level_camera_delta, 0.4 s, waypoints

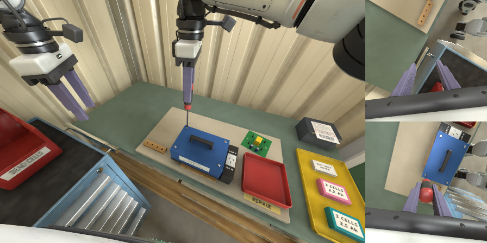R 20 232 357, 0 100 0, -22 0 -97, 29. L -301 242 294, 1 100 1, 21 0 -98, 54. Base. Head 8 45. Camera 499, 0 71 71, 100 0 0

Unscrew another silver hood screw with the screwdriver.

R499499500501608500471 L500500500 B500500500
